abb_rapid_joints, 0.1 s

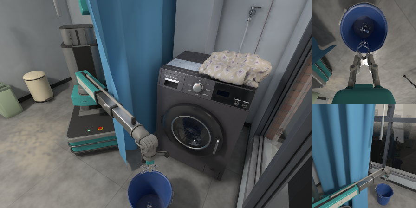R joints -25 187 199 0 -90 -61, 837 365 492, 1 0 -100, 100 -7 1, 17. Torso joints 187. Camera 1363 263 1292, -79 20 -57, 24 97 1
MoveAbsJ [-25.0,187.4,198.9,-0.4,-89.8,-60.9], vmax, fine, tool0;
g_MoveTo 16.9;
Set_torso [187.2];

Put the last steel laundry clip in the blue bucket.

g_MoveTo 14.3;
Set_torso [158.8];
